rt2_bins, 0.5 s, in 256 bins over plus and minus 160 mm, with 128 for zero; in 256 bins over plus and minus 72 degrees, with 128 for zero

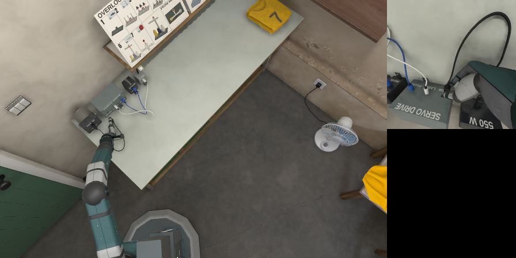R 162 -753 54, 7 -99 -7, 11 8 -99, 2, tips 14 35 125, 16 59 126, 7 45 63. Base. Camera -287 -170 1583, -1 -31 -95, -100 8 -2

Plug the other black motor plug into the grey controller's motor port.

0 127 108 121 126 128 127 255 128 128 128 128 128 128 128 128 128 128 128 128
